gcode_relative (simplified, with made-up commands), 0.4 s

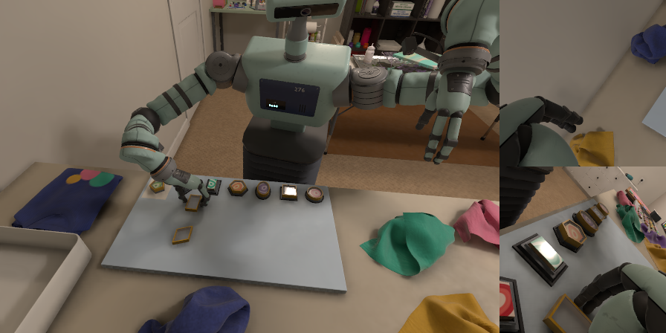R 523 -175 31, 0 0 -100, -17 98 0, 36, tips 13 16 104, 17 64 106, 4 66 105. L 480 291 306, 0 0 -100, -100 0 0, 81, tips 13 10 103, 18 -89 104, 3 -90 105. Base. Camera 925 90 560, -73 -20 -66, -28 96 2

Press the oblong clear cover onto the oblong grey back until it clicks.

T1 G91 G1 X-0.3 Y0.0 Z-1.7 A0.0 B0.0 C0.0 S34.7
T1 M100 (thumb) -0.1 5.4 0.0
T1 M100 (index) 0.0 -4.7 0.0
T1 M100 (middle) 0.0 -4.7 0.0
